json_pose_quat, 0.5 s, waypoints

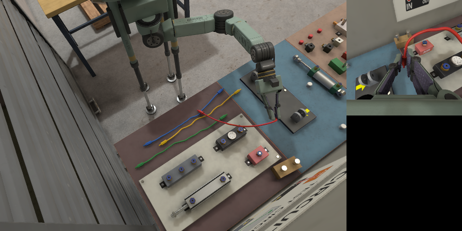R 861 312 130, 85 -10 -52, -19 -97 -12, 10. Base. Camera 1121 -121 960, -44 7 -90, 33 94 -9
{"arm": {"position": [0.861, 0.312, 0.130], "rotation": [0.005, -0.864, 0.114, -0.491], "gripper": 0.010}, "base": [0.000, 0.000, 0.000]}

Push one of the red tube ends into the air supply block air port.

{"arm": {"position": [0.936, 0.225, 0.128], "rotation": [-0.007, -0.792, 0.026, -0.609], "gripper": 0.000}}
